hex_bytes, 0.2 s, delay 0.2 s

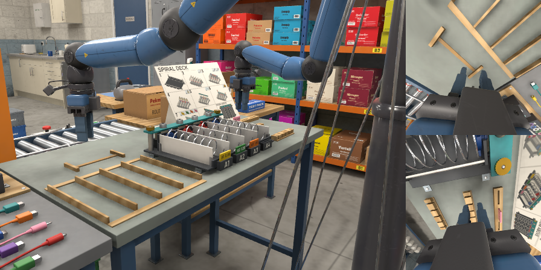R 160 259 1358, 0 100 0, -77 0 63, 20. L -338 269 946, 0 100 -1, -7 -1 -100, 33. Base. Camera 1219, 0 27 96, 100 -1 0

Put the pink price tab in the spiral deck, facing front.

6689638AA800800800CA7800800800800800800A75800800800
